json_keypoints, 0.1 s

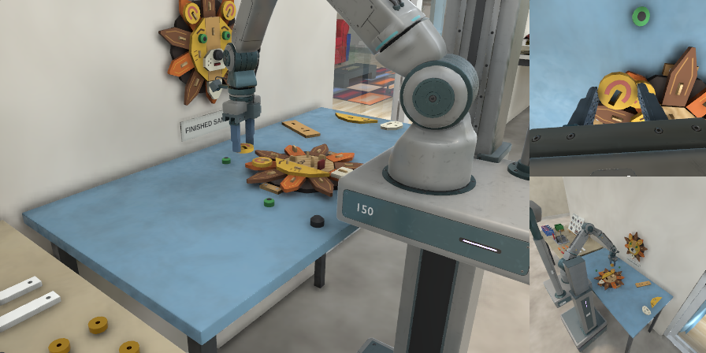R 11 -504 904, 0 0 -100, -99 -14 0, 52. Base. Camera 865 269 1302, -71 -58 -39, -63 78 -1
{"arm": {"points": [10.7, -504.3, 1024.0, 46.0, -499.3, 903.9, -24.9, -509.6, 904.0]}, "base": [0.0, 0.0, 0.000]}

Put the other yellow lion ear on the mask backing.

{"arm": {"points": [-52.7, -493.5, 1024.8, -23.4, -490.5, 904.5, -84.8, -495.1, 905.2]}}
